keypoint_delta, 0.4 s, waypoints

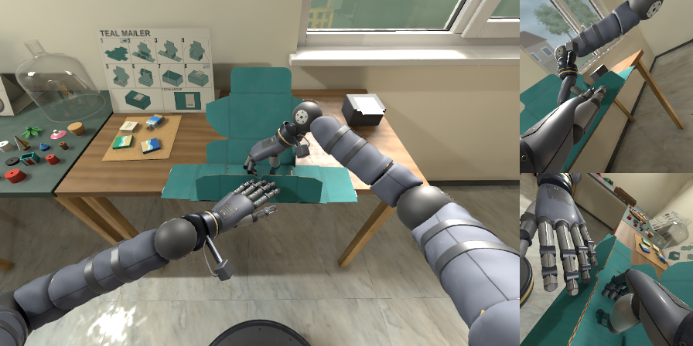R 8 504 428, -1 100 -8, -100 -1 3, 27, tips 16 28 123, 21 68 125, 4 71 124, -13 73 122, -27 75 109. L -19 514 288, 29 91 29, -64 41 -65, 30, tips 55 -104 75, 27 -144 97, 4 -153 102, -18 -143 99, -40 -123 85. Base. Head 0 49. Camera 1301, 0 75 66, 100 0 0

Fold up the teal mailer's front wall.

R500506500511499497494499498t500494501i500504500m500501502l500499500 L452491463491505483507507481i501501500m500500500r499503503l500500501 B500500500
